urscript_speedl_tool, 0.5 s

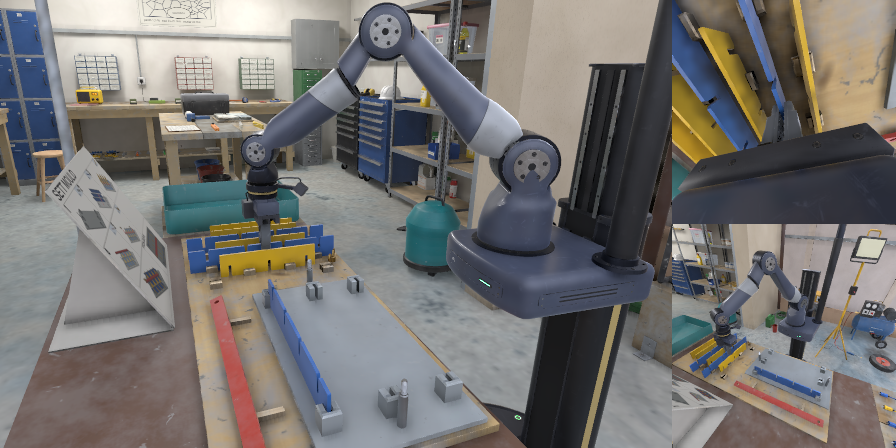R -157 383 953, 0 100 0, 34 0 -94, 5. Base. Camera 434, 0 32 95, 100 -1 0

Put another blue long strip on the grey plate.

speedl(in_tool([-0.001, -0.001, -0.046, 0.00, 0.00, 0.00]), a=5)
rq_move(254)
set_base([0.000, 0.000, 0.000])
